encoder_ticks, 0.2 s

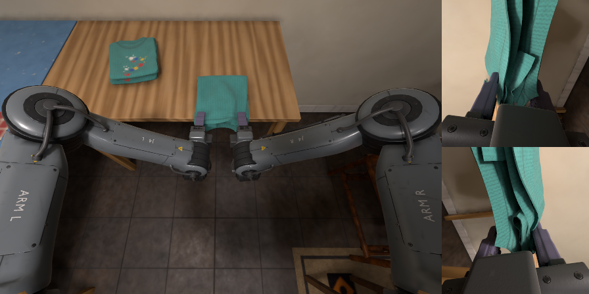R joints 96 13 -129 109 -60 -84 98, 574 -75 -9, 98 3 -21, 21 0 98, 48. L joints 97 11 -130 109 -60 -84 100, 576 71 -10, 98 -4 -20, -20 -1 -98, 47. Torso joints 370. Base. Head 0 66. Camera 220 0 540, 41 0 -91, 0 -100 0
3136,2192,585,3291,1365,1093,3159,48,3146,2174,566,3284,1371,1097,3181,47,370,0,0,2048,2048,2798

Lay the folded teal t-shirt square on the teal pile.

3122,2205,602,3300,1356,1079,3148,48,3123,2194,597,3293,1353,1076,3163,47,370,0,0,2048,2047,2798
